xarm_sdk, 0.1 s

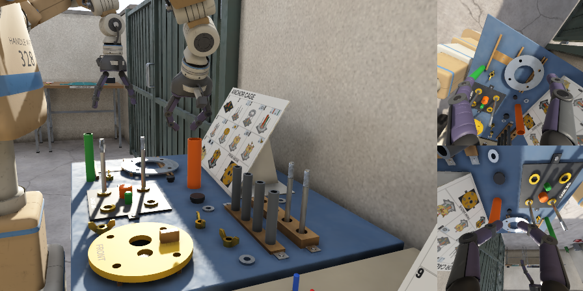R 430 -65 207, 2 49 -87, -100 7 2, 25, tips 0 -21 146, 0 21 147. L 306 300 221, 0 0 -100, 86 50 0, 126, tips 0 75 146, 0 -74 147. Base. Camera 182 -869 367, 38 89 -24, 92 -38 3
right.set_servo_cartesian([429.8, -65.2, 207.2, 178.7, 29.1, -94.5])
right.set_gripper_position(170)
right.move_thumb(0.0, -21.1, 146.0)
right.move_index(0.0, 20.7, 146.8)
left.set_servo_cartesian([305.9, 299.8, 221.1, -179.9, 0.1, 120.2])
left.set_gripper_position(850)
left.move_thumb(0.0, 74.6, 146.0)
left.move_index(0.0, -74.0, 146.6)
base.move(0.0, 0.0, 0.0)

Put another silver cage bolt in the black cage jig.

right.set_servo_cartesian([466.7, -119.5, 207.1, 179.2, 29.3, -103.5])
right.set_gripper_position(169)
right.move_index(0.0, 21.3, 146.0)
left.set_servo_cartesian([306.0, 300.1, 220.8, -179.9, 0.0, 120.2])
base.move(0.2, 0.0, 0.0)
